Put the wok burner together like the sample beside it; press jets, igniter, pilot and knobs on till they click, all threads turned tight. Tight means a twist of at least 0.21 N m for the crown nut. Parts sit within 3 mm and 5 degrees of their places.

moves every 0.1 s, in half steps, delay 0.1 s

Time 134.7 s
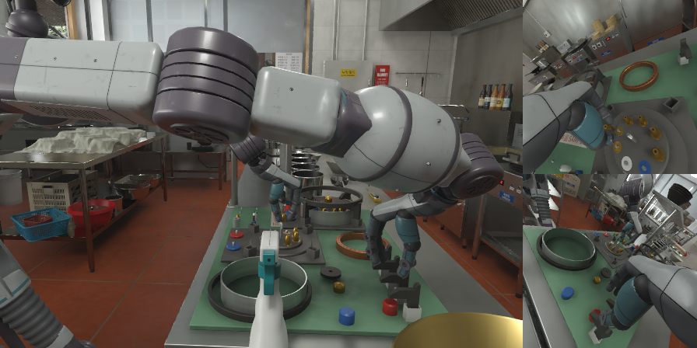C513 R568586420500600501454499589045t521525654i530591655m506591655e484502363 L520595513500600500412500453004t517460653i524427655m509444578e440499594

Lt502508500i499491500m500499505
Lt503506500m500501505
Lm500500509
Li499498500m499500507
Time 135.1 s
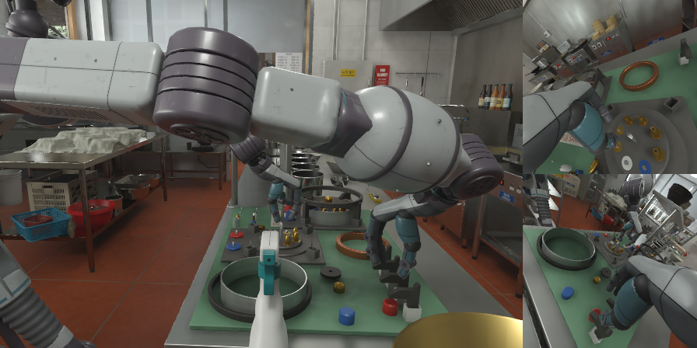C513 R568586420500600501454499589045t521525654i530591655m506591655e484502363 L519595513500600500412500453015t520467653i524419655m509444582e440499594

Lm500501505
Lt501500501m500500503
Lm500500503
hold
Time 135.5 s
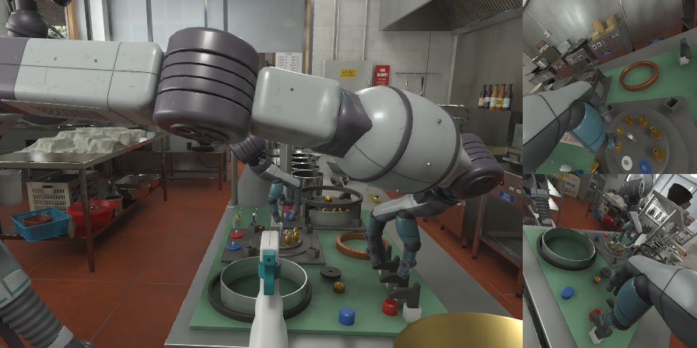C513 R568586420500600501454499589045t521525654i530591655m506591655e484502363 L519595513500600500412500453016t521467653i523417655m509445589e440499594

Lm500500502
L495494504500508500500t500502500i500498500m500501502
L489480509500518500500e474480522
L480476519500532500500e453476537
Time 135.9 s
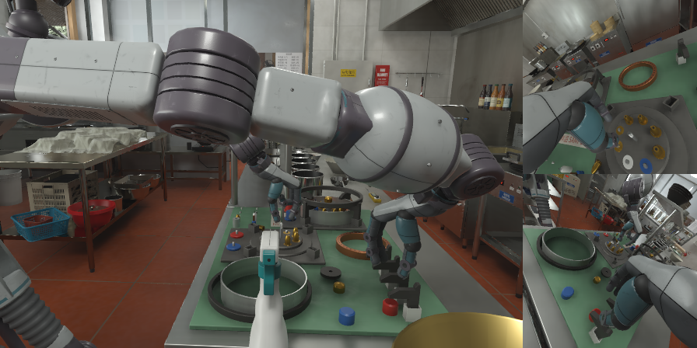C513 R568586420500600501454499589045t521525654i530591655m506591655e484502363 L519594514500600500410500456016t521468654i523417655m509445592e439498595

L471486525500546500500m500500501e436480548
L467502529500554500500
L468508526500558500500
L473508524497558499500
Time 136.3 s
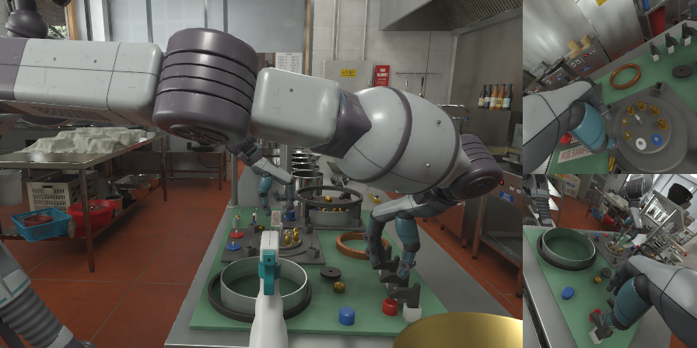C513 R567586421500600501454499589045t521525654i530591655m506591655e484502363 L513592519500600501401500489018t521469654i523415655m509445593e428494604

L474508522497558499500e437488535
L475508523497556499500e448478526
L475506523497554499500e451488523
L475510523498550501500e456500520
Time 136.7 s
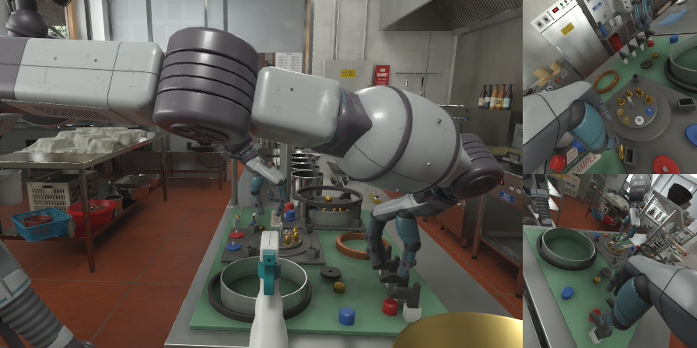C513 R568586420500600501454499589045t521525654i530591655m506591655e484502363 L507594523501600500405501530018t521469654i523415655m509445593e415492611

L474514522498548501500
L476516521498546501500
L484522518497538499500e489490505
L488534514498526501500e496516502
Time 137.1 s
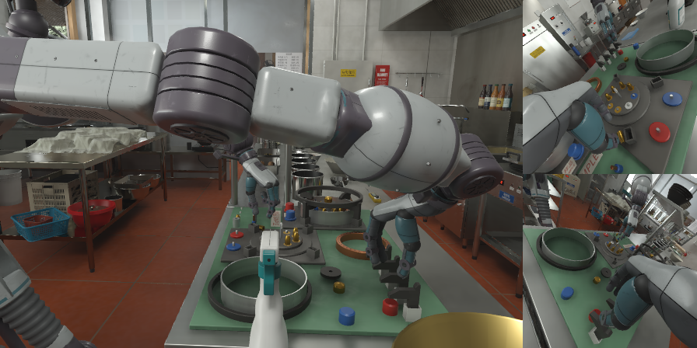C513 R568586421500600501454499589045t521525654i530591655m506591655e484502363 L502596528501600499421502561018t521469654i523415655m509445593e408490614

L492530508498516501500
L497514503
hold
hold
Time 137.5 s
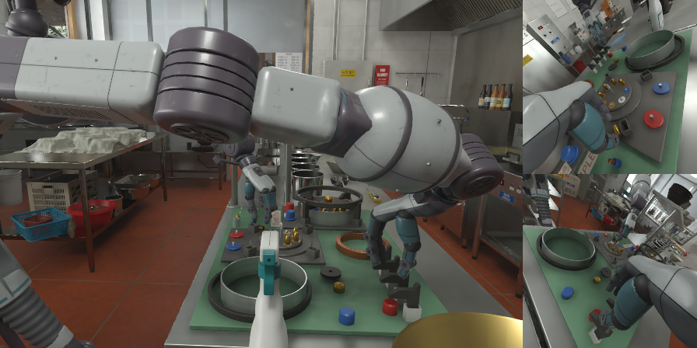C513 R568586421500600501454499589045t521525654i530591655m506591655e484501363 L501601529501600498427502568018t521469654i523415655m509445593e407492614

hold
hold
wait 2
L497498499
hold
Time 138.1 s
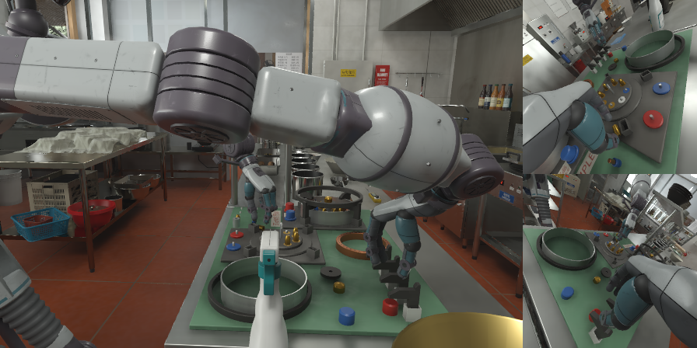C513 R568586420500600501454499589045t521525654i530591655m506591655e484501363 L501601529501600498427502568018t521469654i523415655m509445593e407492614

L500500500
L502500499501500502500
L500502500
L502506499
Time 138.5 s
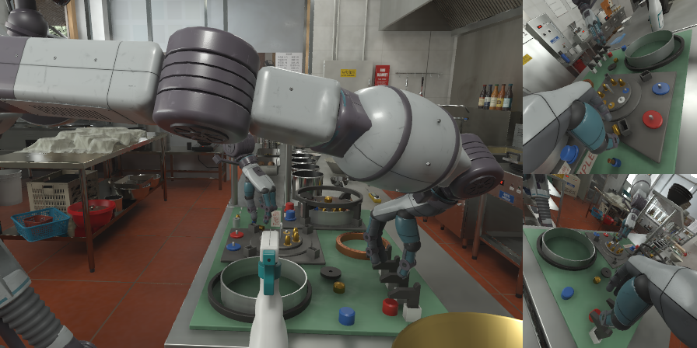C513 R568586420500600501454499589045t521525654i530591655m506591655e484501363 L501601529500600498427502568018t521469654i523415655m509445593e407492614

L500510500e500516500
L500510500
L500512500
L502512499e502512499
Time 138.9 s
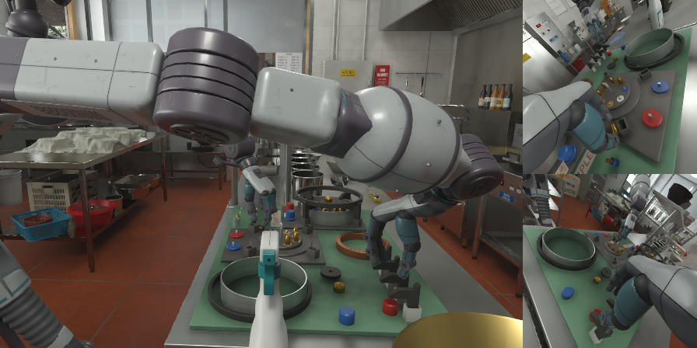C513 R568586420500600501454499589045t521525654i530591655m506591655e484502363 L501603529500600498427501568018t521469654i523415655m509445593e407494614

L502512499e500514500
L500512500
L500510500
L500514500
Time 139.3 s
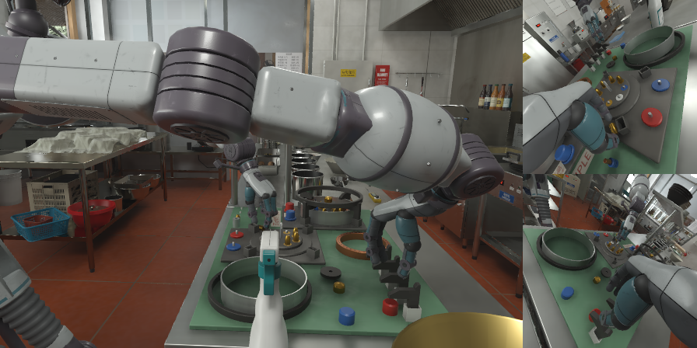C513 R568586420500600501454499589045t521525654i530591655m506591655e484501363 L501605529500600498427501568018t521469654i523415655m509445593e408496614

L500512500
L500510500
hold
hold
